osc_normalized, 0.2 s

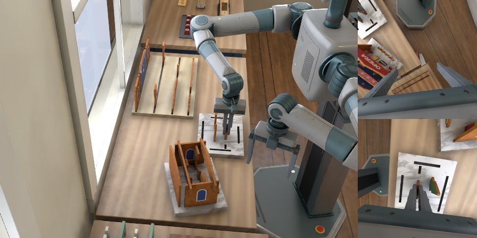R 433 49 63, 0 0 -100, 97 -22 0, 7. L 399 446 257, 0 0 -100, -81 58 0, 128. Base. Camera 878 1407 1343, -13 -75 -65, -99 15 3

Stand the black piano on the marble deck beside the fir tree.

[0.001, 0.000, -0.034, 0.000, 0.000, 0.000, 1.00, 0.000, 0.000, 0.000, 0.000, 0.000, 0.000, -1.00, 0.000, 0.000, 0.000]
